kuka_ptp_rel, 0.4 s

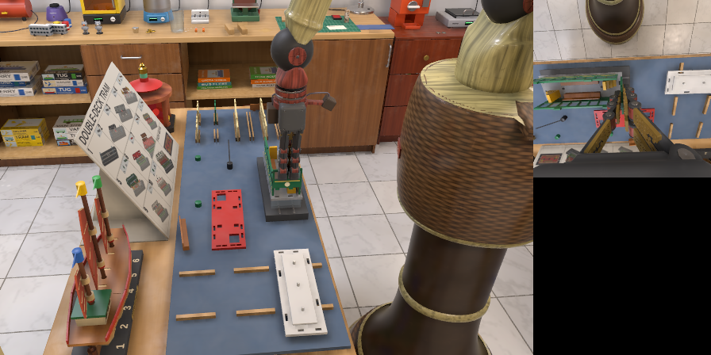R joints -22 15 46 99 0 20 6, 458 173 133, -1 0 -100, -26 96 0, 3. Torso joints 418. Base. Camera 362 1057 711, 13 -82 -56, -99 -17 1

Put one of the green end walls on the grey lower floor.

PTP_REL {A1 0.02, A2 0.41, A3 0.09, A4 -0.29, A5 0.04, A6 -0.19, A7 -0.06}
GRIP(0.0)
